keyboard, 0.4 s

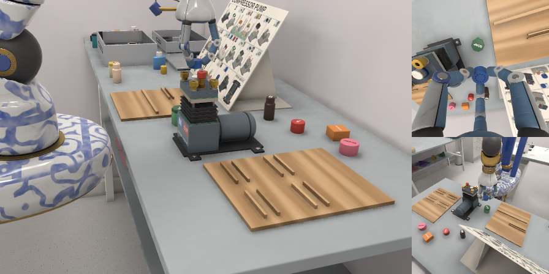R -18 242 1013, 1 100 1, 44 -1 90, 26, tips 0 -21 146, 18 10 146, -19 11 146. Base. Camera 406, 1 40 92, 100 -3 0

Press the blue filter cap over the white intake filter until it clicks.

> d3 r31 s84 e15 x15
